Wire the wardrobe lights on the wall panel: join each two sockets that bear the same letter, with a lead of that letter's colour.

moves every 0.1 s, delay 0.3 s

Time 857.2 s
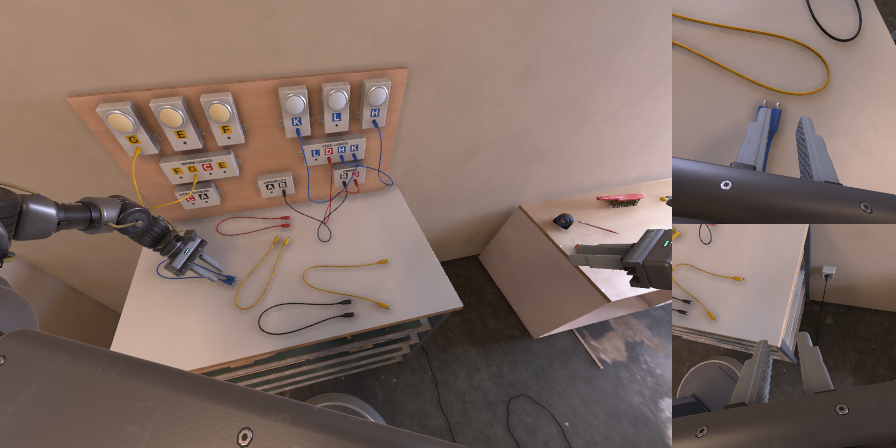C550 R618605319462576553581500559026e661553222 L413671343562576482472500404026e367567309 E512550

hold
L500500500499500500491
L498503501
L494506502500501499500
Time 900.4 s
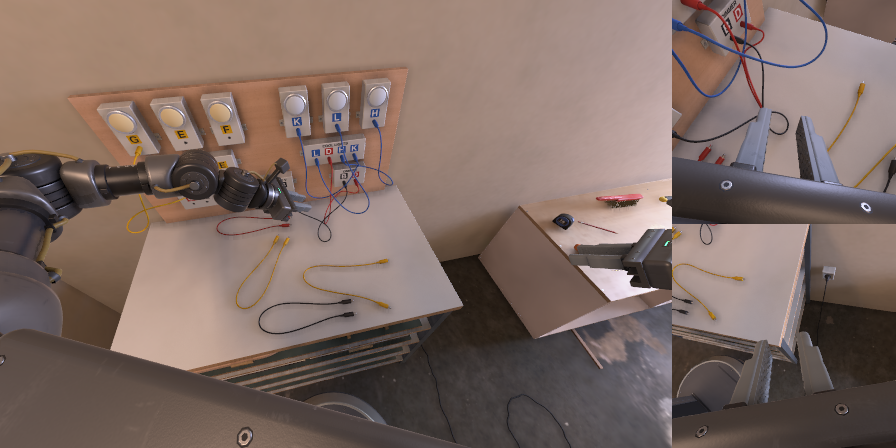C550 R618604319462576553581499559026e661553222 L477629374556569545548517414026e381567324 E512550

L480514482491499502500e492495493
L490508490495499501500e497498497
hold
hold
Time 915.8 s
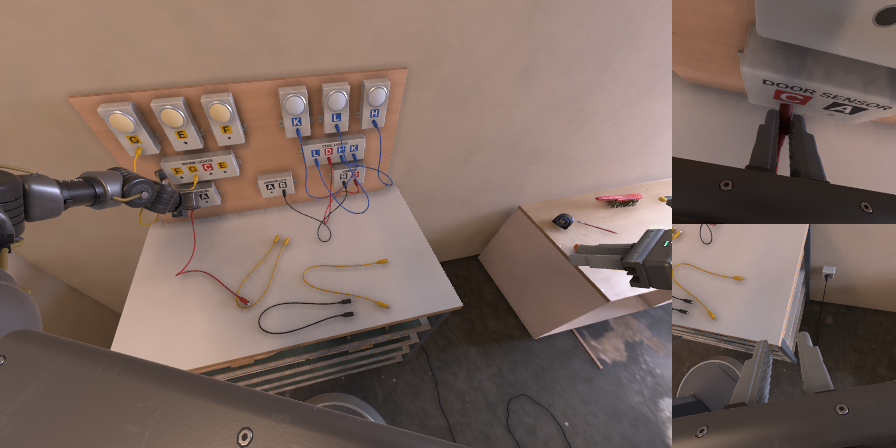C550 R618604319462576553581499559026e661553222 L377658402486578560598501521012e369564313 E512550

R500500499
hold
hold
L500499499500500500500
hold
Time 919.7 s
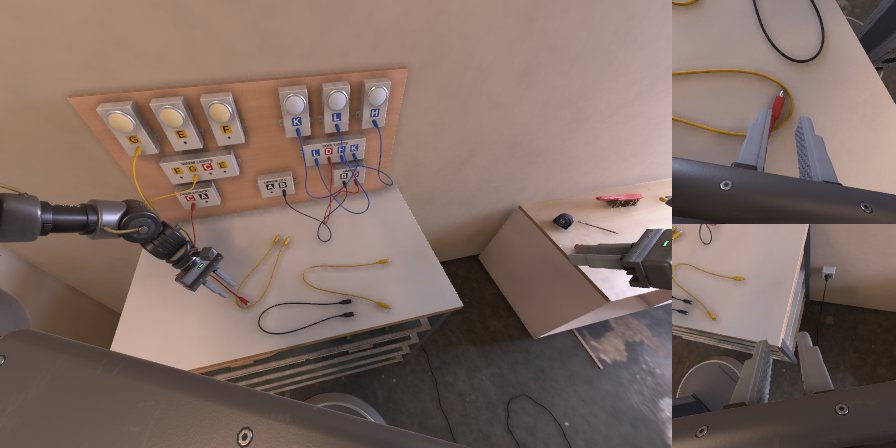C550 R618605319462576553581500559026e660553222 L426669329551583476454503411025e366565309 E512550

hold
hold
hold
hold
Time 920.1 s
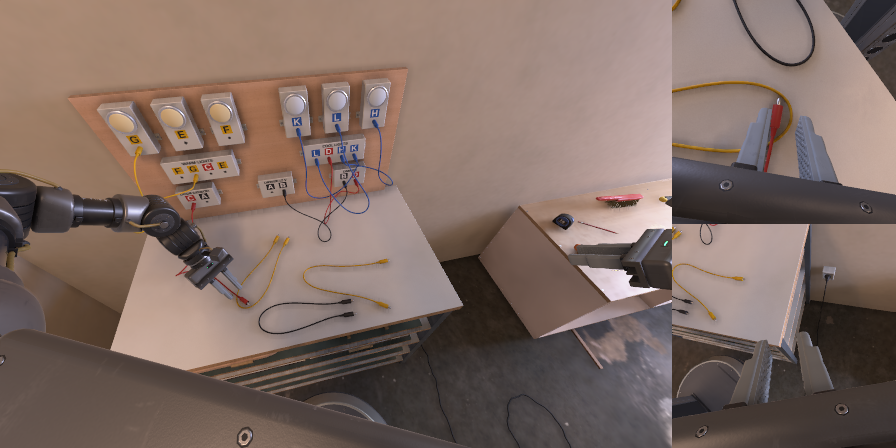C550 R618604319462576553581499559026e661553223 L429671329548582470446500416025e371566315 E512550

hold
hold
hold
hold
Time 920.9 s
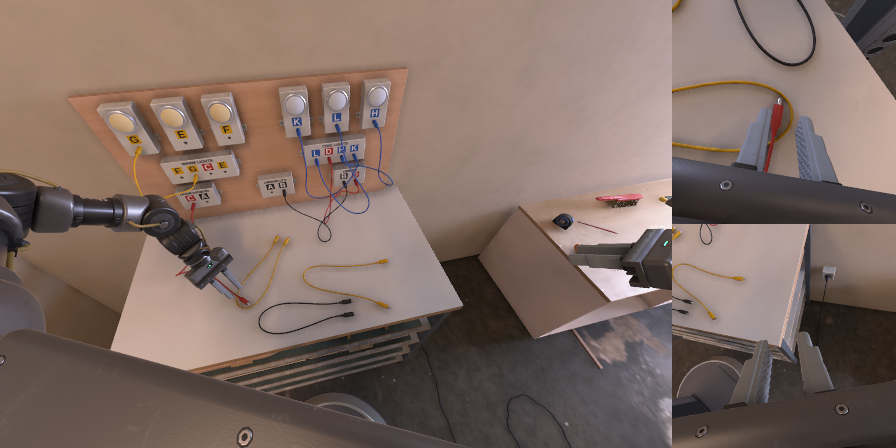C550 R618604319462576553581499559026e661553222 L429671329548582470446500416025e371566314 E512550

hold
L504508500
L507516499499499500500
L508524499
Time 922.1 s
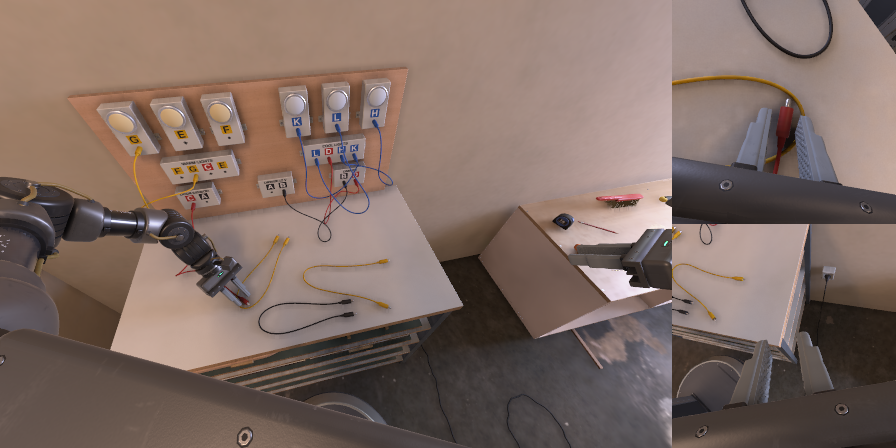C550 R618604319462576553581499559026e661553222 L431683329548582469447499415025e376574317 E512550

L500500500
hold
hold
L500494499
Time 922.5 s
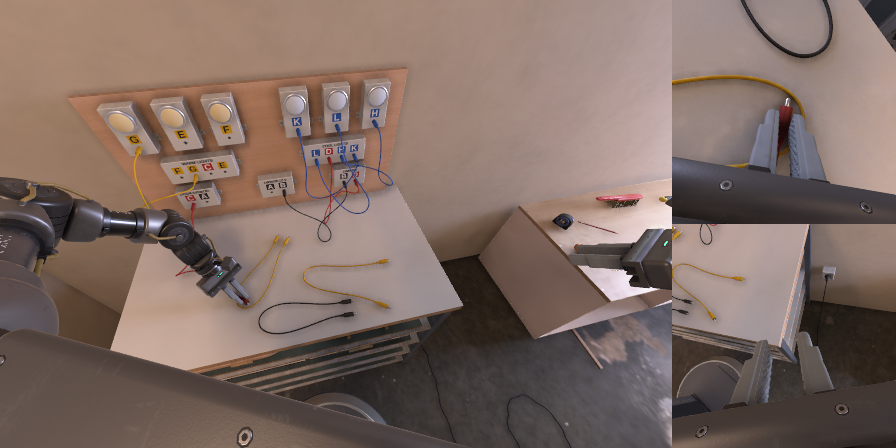C550 R618604319462576553581499559026e661553222 L431683329548582469447500415012e376574317 E512550

L500487500
L500478500
L500473500
L500475500
L500482500
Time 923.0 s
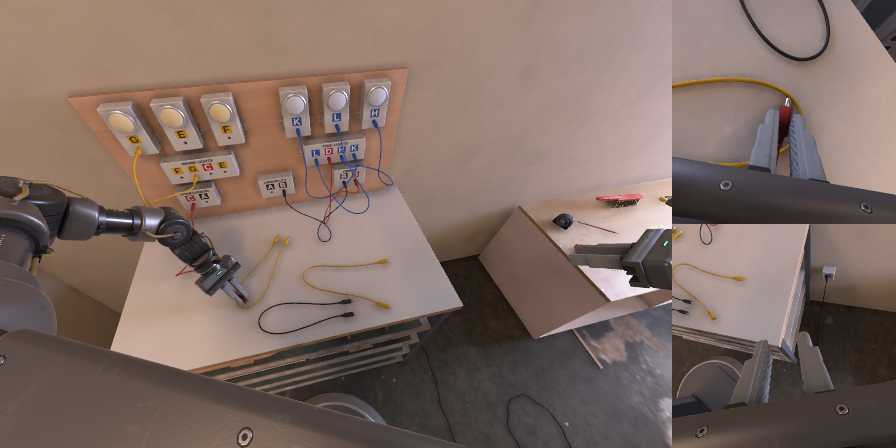C550 R618604319462576553581499559026e661553222 L431680329548582470447500415012e375573317 E512550

L500491499
hold
hold
hold
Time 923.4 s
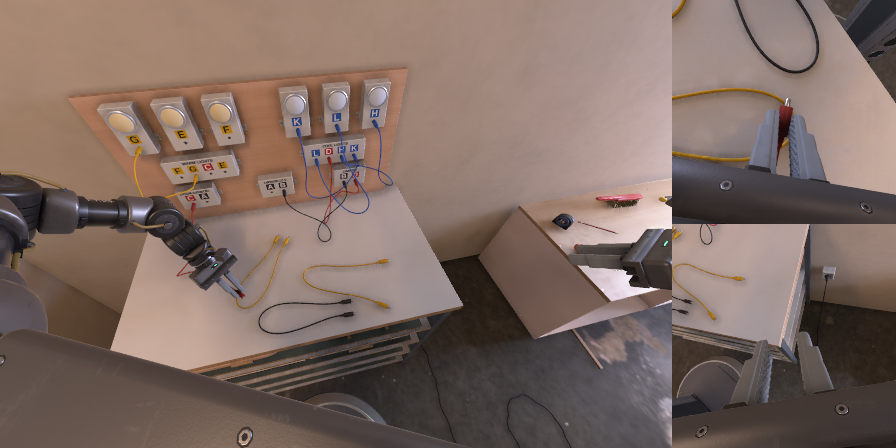C550 R618604319462576553581499559026e661553223 L431671329548582470447500415012e372568315 E512550

L499493506500493500500
L497485513500484500500
L493474523500471500500e475486474
L490465529500462500500e470483466
L488459535500456500500e469483461
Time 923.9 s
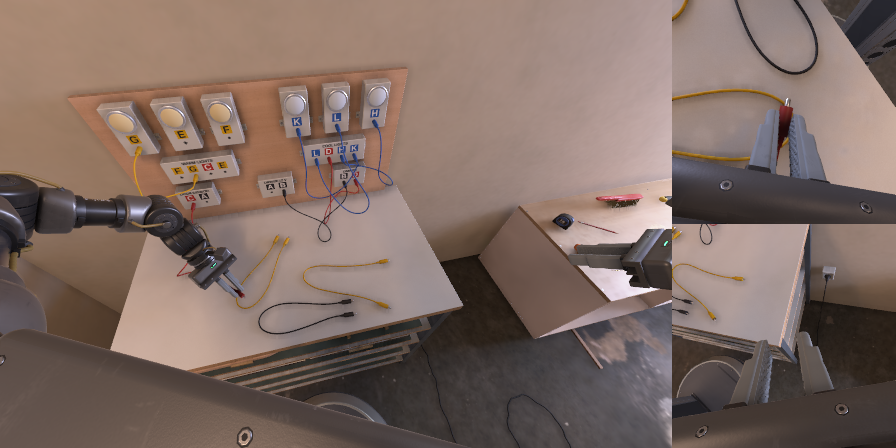C550 R618604319462576553581499559026e661553222 L431670329549582471449499414012e371567314 E512550

L487457536500454499500e472484460
L487458536501455499500
L486458536501455500500
L485459535500455500500
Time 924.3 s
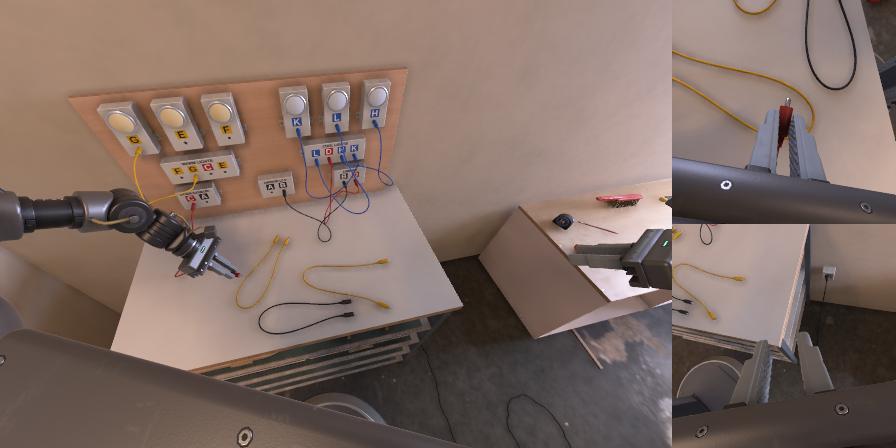C550 R618604319462576553581499559026e661553222 L427656342557583500501499400012e358560298 E512550

L484458535500454500500
L483459534500455500500
L481459536500454500500
L480463542500454500500
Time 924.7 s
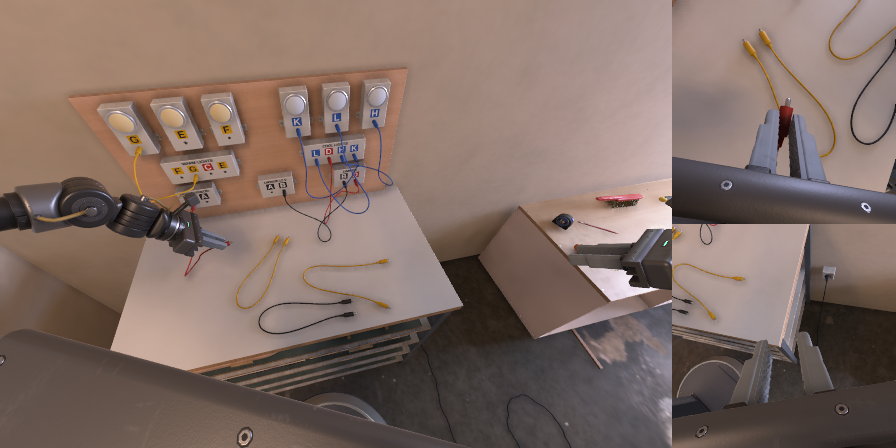C550 R618604319462576553581499559026e661553222 L422641355548582530553500415012e353556290 E512550

L479470549500455500500e521487540
L480482559500461500500e529486550
L480492565500465501500e537490553
L482505564499471501500e540499550
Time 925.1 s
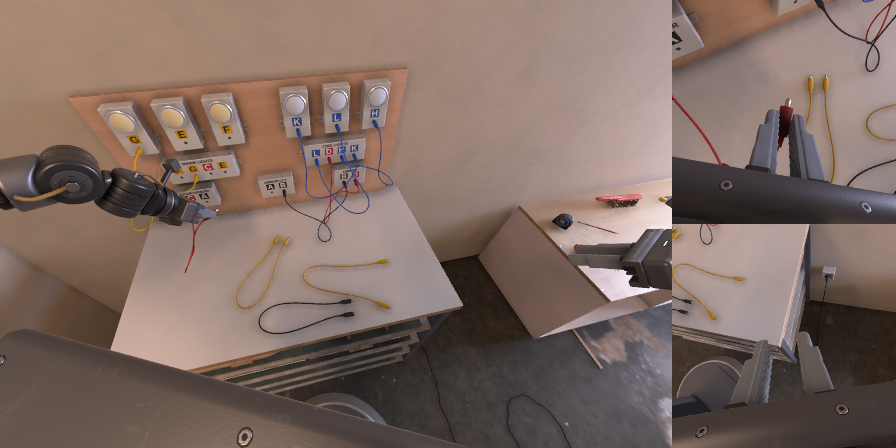C550 R618604319462576553581499559026e661553223 L414624371519582554595500468012e356552297 E512550

L484515557499475501500e540504546
L489522537500484500500
L495523516
L498517502
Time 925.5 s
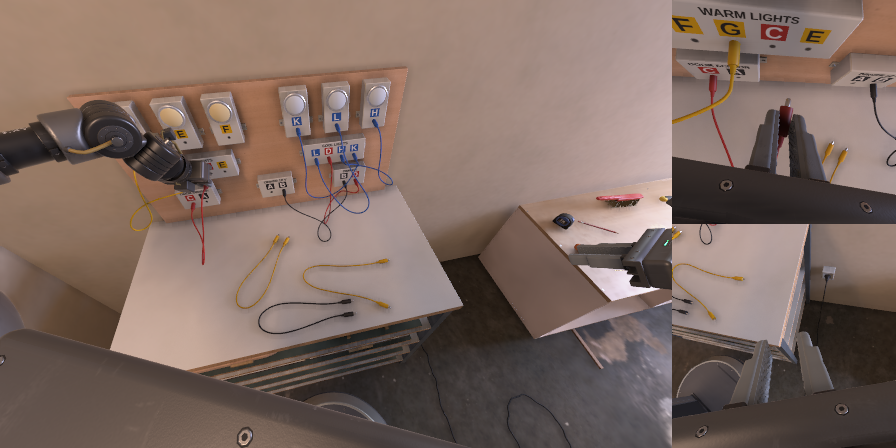C550 R618604319462576553581499559026e661553222 L407620392495582557600500508012e366549311 E512550

hold
hold
hold
L501501500
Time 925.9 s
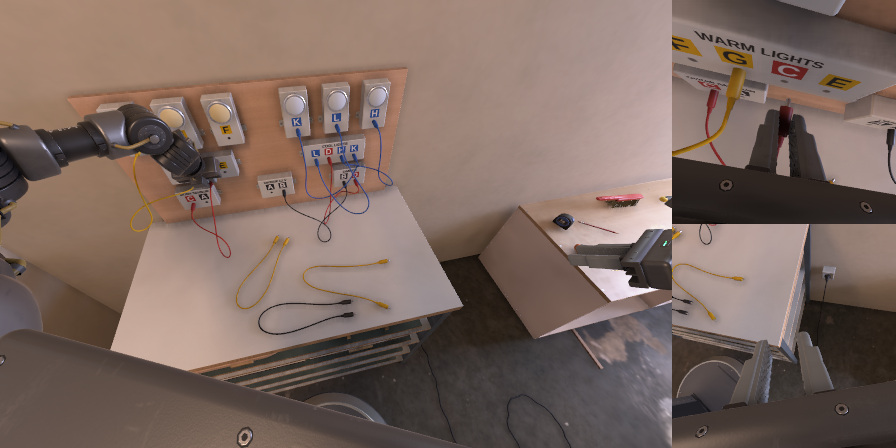C550 R618605319462576553581500559026e661553222 L404629402487582556597500522012e373553318 E512550

hold
hold
hold
hold
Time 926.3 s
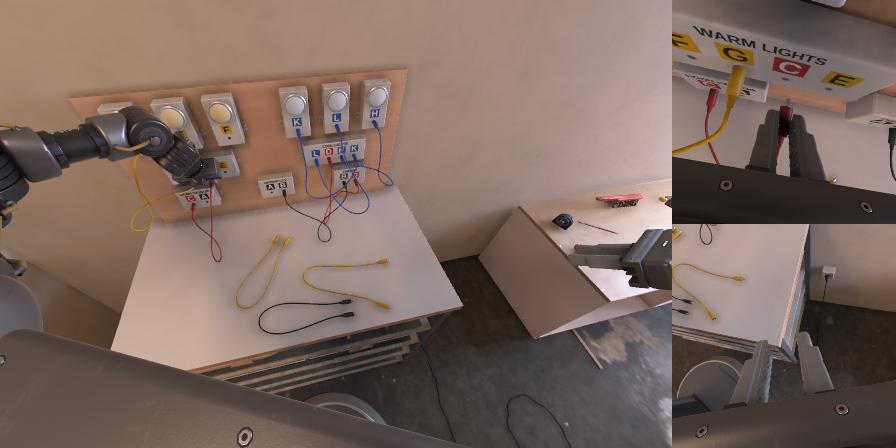C550 R618605319462576553581499559026e661553222 L404629402487582556598500522012e373553319 E512550

hold
hold
hold
hold
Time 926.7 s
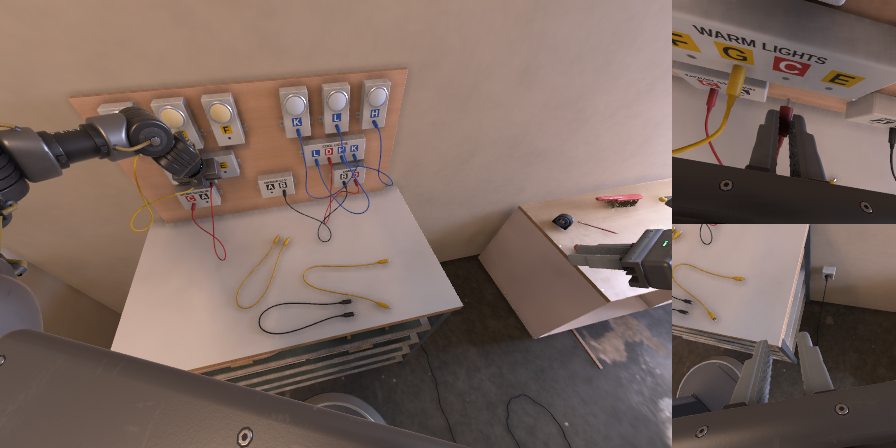C550 R618605319462576553581499559026e661553222 L404629402488582556598500522012e374553319 E512550

hold
hold
hold
L498499501
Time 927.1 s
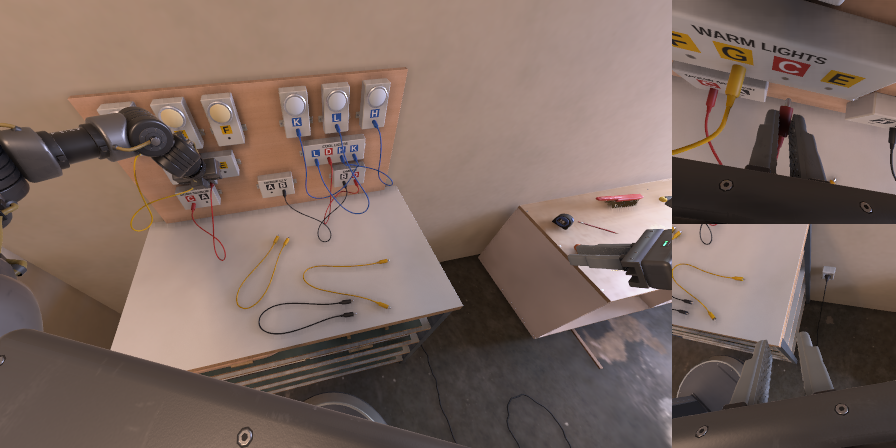C550 R618605319462576553581499559026e661553222 L404629402488582556598500522012e373553319 E512550

L496499502
L495498504
L496498504500500501500
L497499505
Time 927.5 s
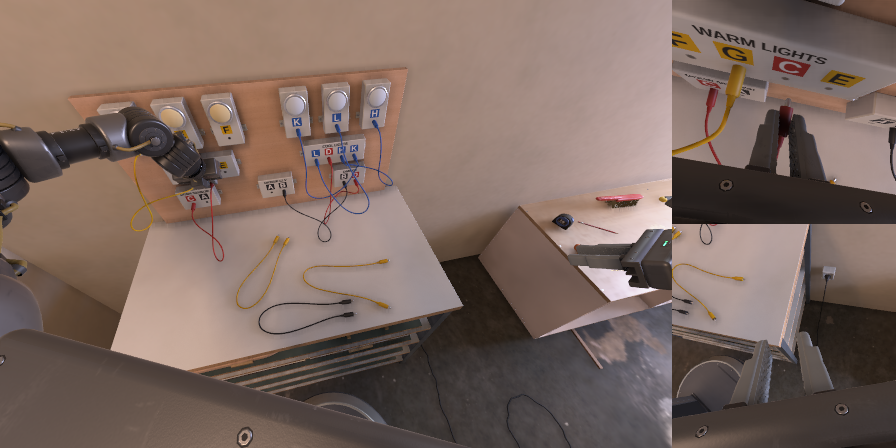C550 R618605319462576553581499559026e661553222 L404629402488582556598500522012e373553319 E512550

L498500505
L498500506501500500500
L499499506
L499500506
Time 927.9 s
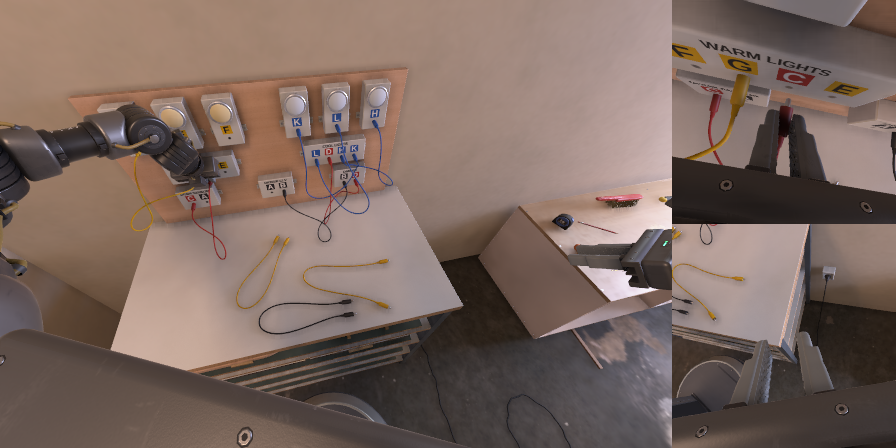C550 R618605319462576553581499559026e661553222 L402629404487582556598501522012e374553319 E512550

L499500505
L499500505
L498499507
L498500508
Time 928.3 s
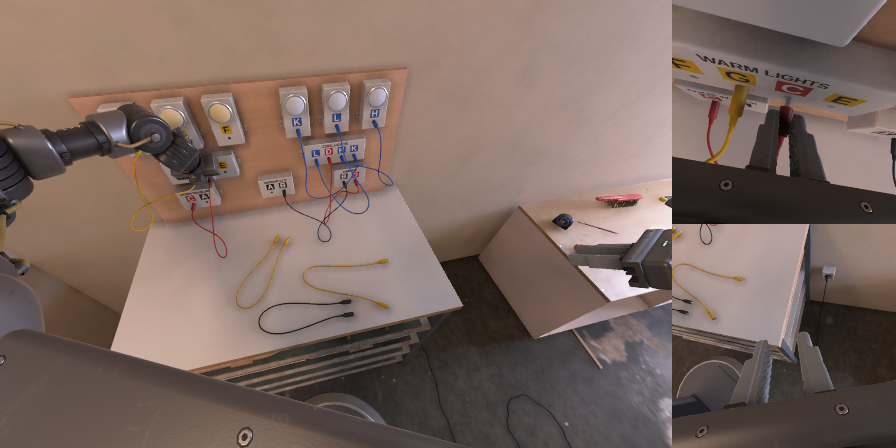C550 R618605319462576553581499559026e661553222 L402629406487581557598500522012e375553320 E512550

L499500509
L499500510
L498500511
L498500512
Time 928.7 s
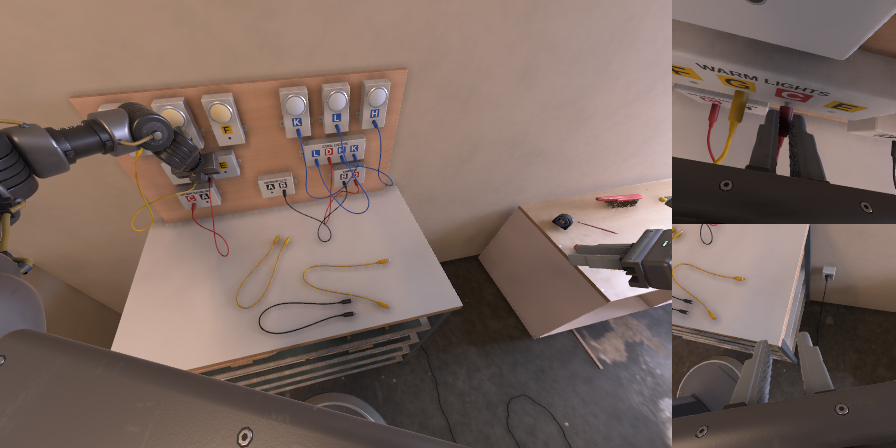C549 R618605319462576553581499559026e661553223 L401628408487582556598501522012e376553321 E512550

L498501512
L497501514
L497501516
hold
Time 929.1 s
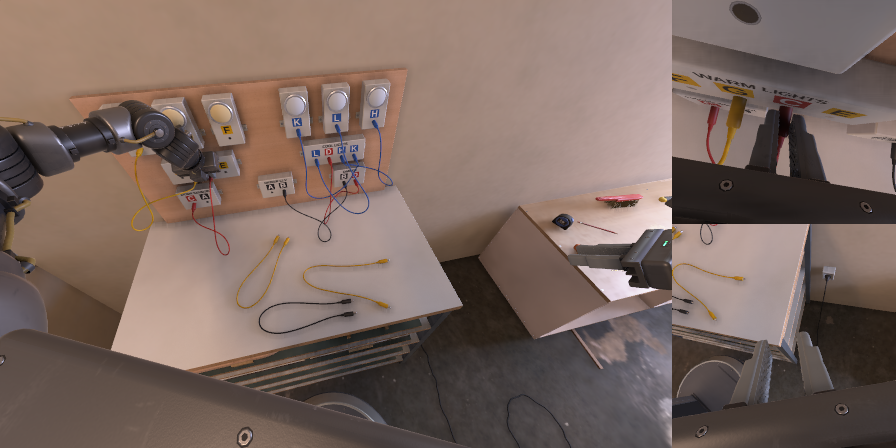C549 R618605319462576553581499559026e660553223 L401628409487583555598501522012e377554323 E512550

hold
L499502503500500500500
L499502504501500500500
L500502504
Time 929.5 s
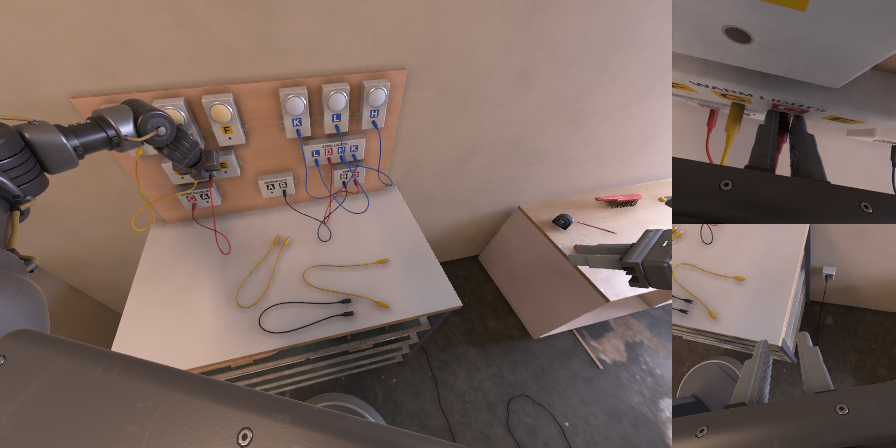C549 R618604319462576553581499559026e660553224 L401628411487583555598501522012e378554324 E512550

hold
hold
hold
L501501501502500500500
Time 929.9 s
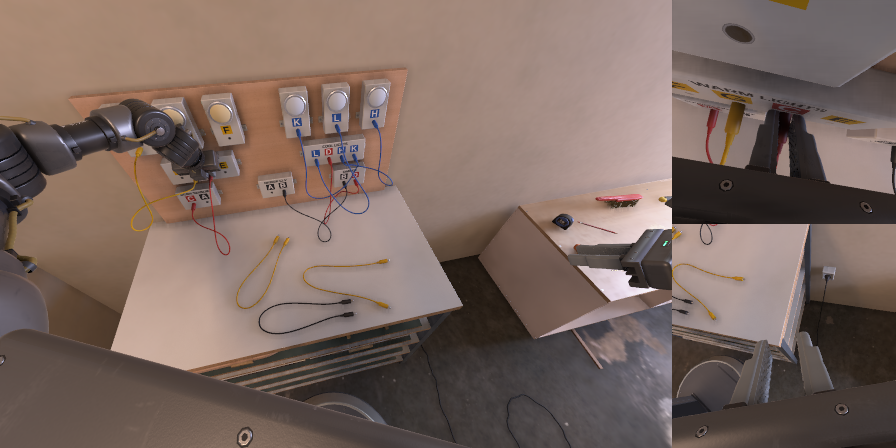C550 R618605319462576553581499559026e661553223 L401628410487583555598501522012e377554323 E512550

L502501497
hold
L502500496
hold
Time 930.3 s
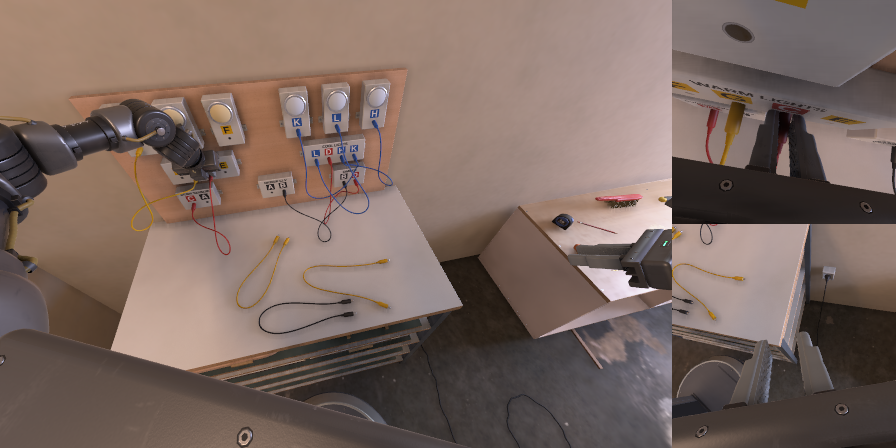C550 R618605319462576553581499559026e661553223 L401628410486582556597501522012e376554322 E512550

hold
L501499499500500500500
hold
hold
hold
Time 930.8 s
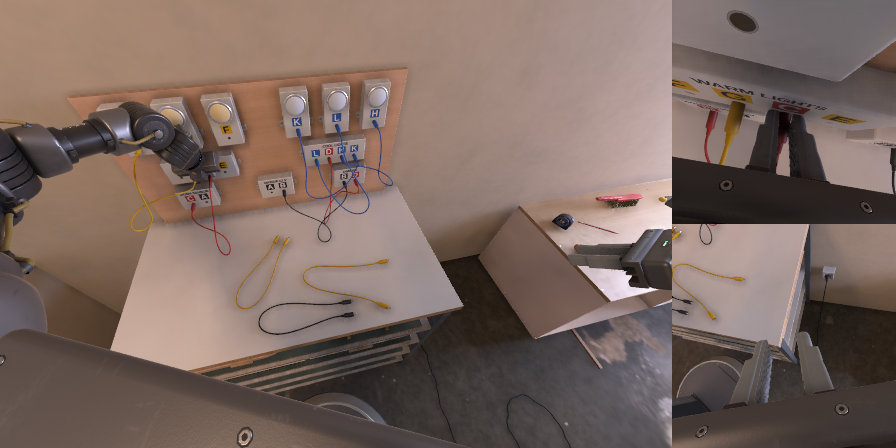C550 R618605319462576553581499559026e661553222 L401628409486581557597501523012e376554321 E512550

L500499500
hold
hold
hold
L500500499500500500514
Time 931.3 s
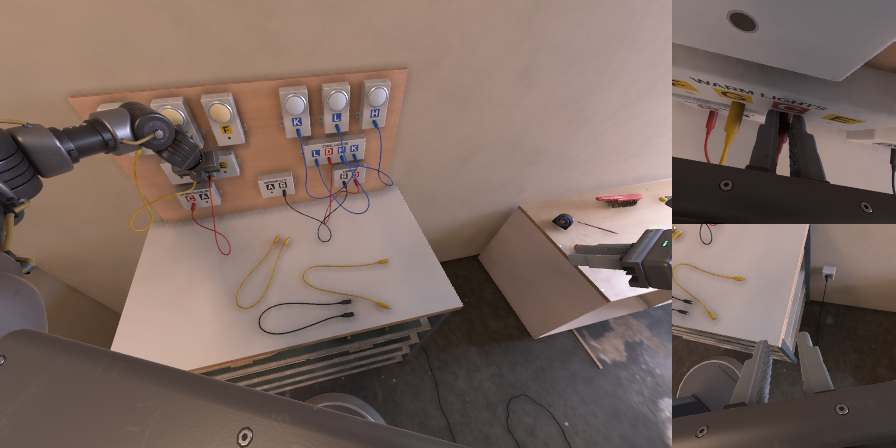C550 R618605319462576553581499559026e661553222 L401628409486581557597501523012e376554321 E512550

hold
hold
hold
hold
L501495495
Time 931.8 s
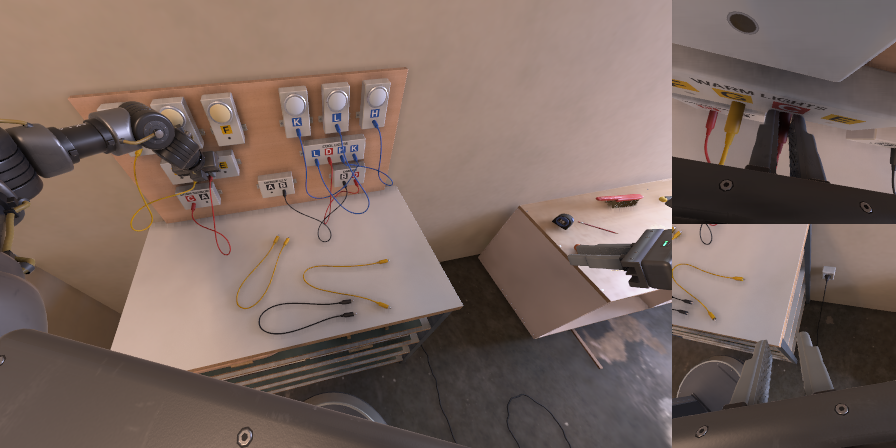C550 R618605319462576553581499559026e661553222 L401628409486581557597500523012e376554321 E512550

L503487488499501500500
L507480474500507500500
L512477458500516500500
L519481447500524499500
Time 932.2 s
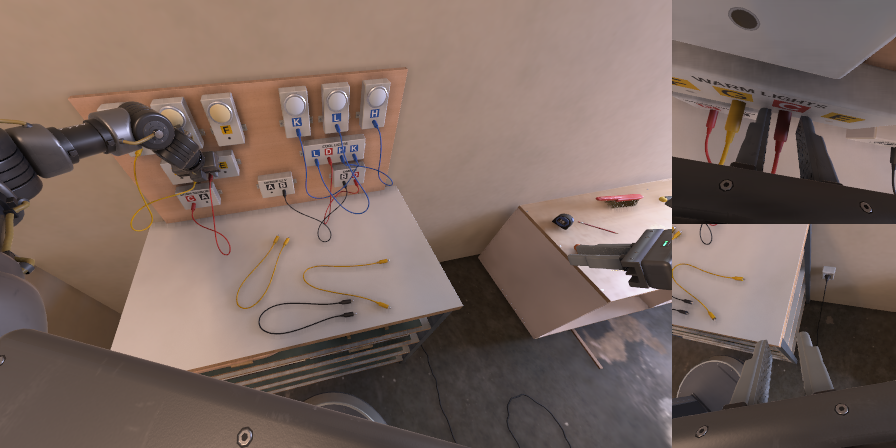C550 R618605319462576553581499559026e661553222 L401628409486581557597501522026e376554321 E512550

L526489444500527497500
L536503453500522494500
L547518467500513490500e492506490
L554530478499506490500e505512507
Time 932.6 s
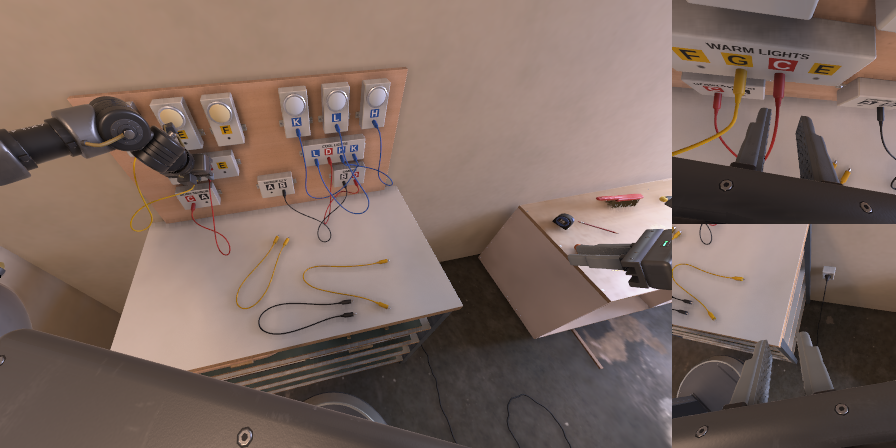C550 R618605319462576553581500559026e660553222 L405620395497581558600501505026e366551311 E512550

L554536482500503493500e513515517
L545543481500503499500
L533551480501504506500
L524556483501505508500
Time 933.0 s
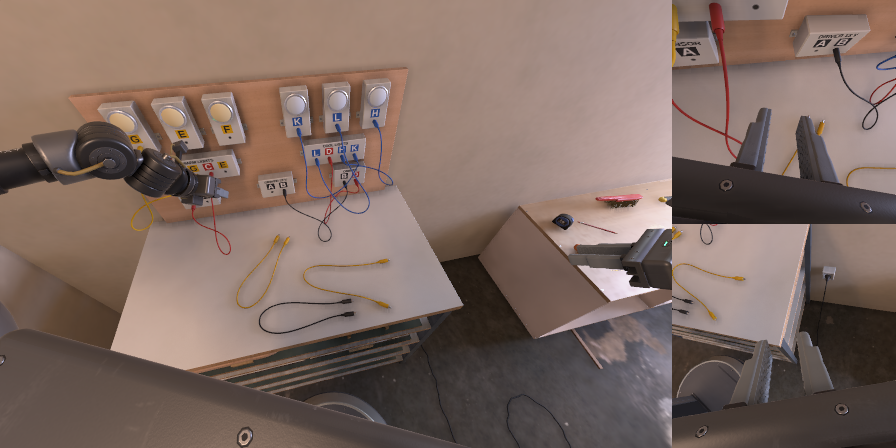C550 R618604319462576553581499559026e661553223 L422625380517580557598491484026e362553305 E512550

L519560487500505507500
L516562492499505505500e521533513
L514562498498505503500e522531512
L513559508499504502500e525532512
